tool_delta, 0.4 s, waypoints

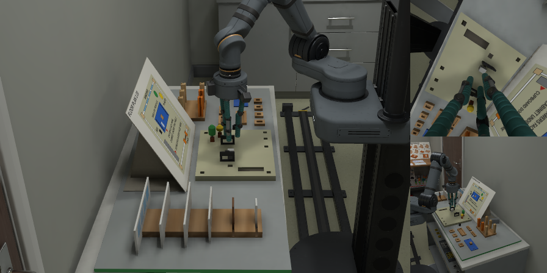R 50 853 1554, 0 100 0, -32 0 -95, 27. Base. Camera 958, -2 48 87, 100 4 0

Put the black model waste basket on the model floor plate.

R487440497500501570500 B500500500
